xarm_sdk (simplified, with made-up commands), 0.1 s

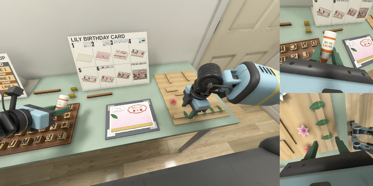R 420 -285 43, 0 0 -100, -100 4 0, 57. L 488 261 109, 67 -32 -66, -43 -90 0, 33. Base. Head -10 49. Camera 199 -14 478, 64 -12 -76, -18 -98 0
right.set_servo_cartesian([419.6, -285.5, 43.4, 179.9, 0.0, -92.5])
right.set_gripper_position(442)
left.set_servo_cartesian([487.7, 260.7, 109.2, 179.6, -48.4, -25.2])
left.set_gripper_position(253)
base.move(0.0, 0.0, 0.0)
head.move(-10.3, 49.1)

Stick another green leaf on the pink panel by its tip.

right.set_servo_cartesian([418.6, -285.3, 40.4, 179.9, -0.1, -92.4])
left.set_servo_cartesian([487.7, 260.7, 109.5, 179.6, -48.5, -25.2])
left.set_gripper_position(181)
base.move(0.1, -0.2, 0.0)
head.move(-10.2, 49.1)
